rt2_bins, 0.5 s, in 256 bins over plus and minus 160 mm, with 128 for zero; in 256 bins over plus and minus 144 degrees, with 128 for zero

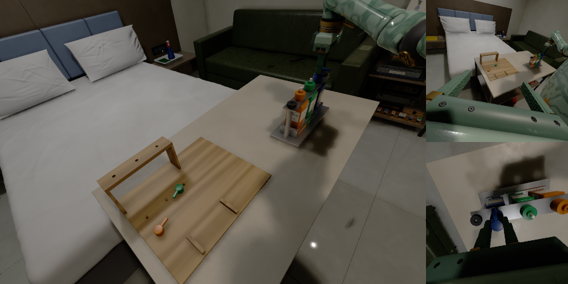R -76 -753 198, 0 -1 -100, 74 67 -1, 24. L 395 109 425, 14 -93 -35, -99 -13 -6, 110. Base. Camera 350 -117 509, -1 -74 -67, -99 12 -12

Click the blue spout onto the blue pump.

0 128 128 121 128 128 128 254 128 128 128 128 128 128 0 128 128 128
